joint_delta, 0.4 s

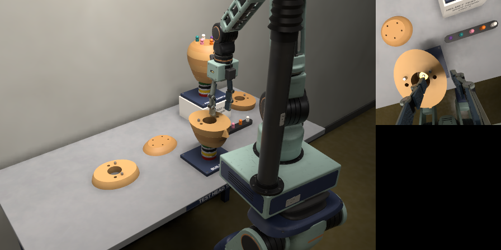R joints 13 3 10 133 2 44 -10, 351 -6 209, 1 3 -100, 12 -99 -3, 62. Torso joints 341. Base. Camera -661 691 851, 76 -42 -50, -49 -87 -1

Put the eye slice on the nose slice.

R549559439406494535576505 B500500500
